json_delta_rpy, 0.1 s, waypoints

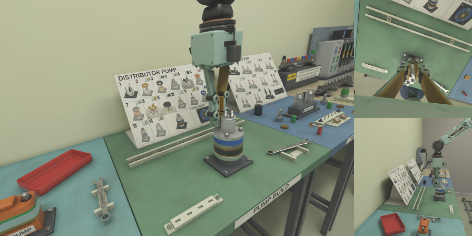R 662 -443 135, 0 0 -100, -66 -75 0, 11. Base. Camera 695 54 344, 17 -91 -37, -99 -15 -9

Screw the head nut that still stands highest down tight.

{"arm": {"position": {"x": -3.0, "y": -2.5, "z": 0.0}, "rotation": {"roll": 0.1, "pitch": 0.0, "yaw": -20.4}, "grip": 0.00}}
